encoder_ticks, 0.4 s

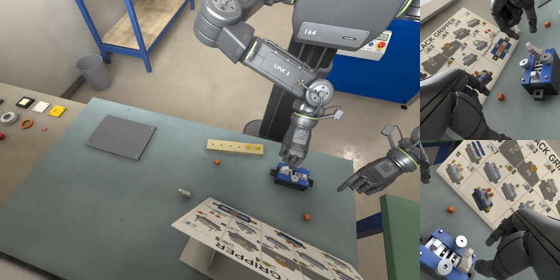R joints 96 23 -115 111 46 -71 105, 510 -30 119, 3 1 -100, 100 -4 3, 14, tips 12 21 105, 12 58 105, 5 36 62, -8 33 56, -18 33 50. L joints 111 42 -145 108 -16 -8 118, 526 134 103, 13 -18 -97, -68 69 -22, 46, tips 12 1 104, 13 -79 106, 5 -37 62, -8 -34 55, -18 -33 50. Torso joints 780. Base. Camera 855 -162 677, -52 -17 -84, -30 95 -1
3144,2310,739,3311,2571,1235,3241,14,12,21,105,12,58,105,5,36,62,-8,33,56,-18,33,50,3306,2531,397,3280,1868,1961,3392,46,12,1,104,13,-79,106,5,-37,62,-8,-34,55,-18,-33,50,780,0,0,2048

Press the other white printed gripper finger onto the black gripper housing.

3143,2320,737,3312,2567,1244,3237,14,13,21,105,12,57,105,5,36,62,-8,33,56,-18,33,49,3308,2517,395,3277,1875,1956,3396,46,12,1,104,13,-79,106,5,-36,62,-8,-34,55,-18,-33,50,780,13,-37,2048
